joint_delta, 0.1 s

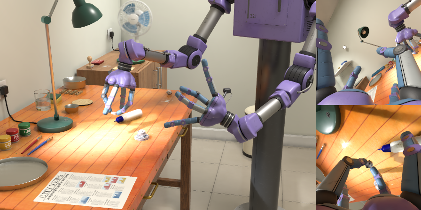R joints 26 12 81 43 -110 -87, 697 -381 86, 29 -8 -95, -47 86 -21, 21, tips 0 -19 179, 122 0 174, 0 22 179, -130 0 171. L joints 20 -6 56 146 -83 -7, 689 -8 233, 42 -77 48, -87 -50 -4, 75, tips 0 47 179, 143 0 160, 0 -47 179, -144 0 160. Camera 1916 990 681, -70 -64 -30, -67 74 -1

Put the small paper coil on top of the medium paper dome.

R541438457488428544485t500505497i500500500m499493496r498500499 L500500500499501500500t500500500i504500496m500499500r497500497
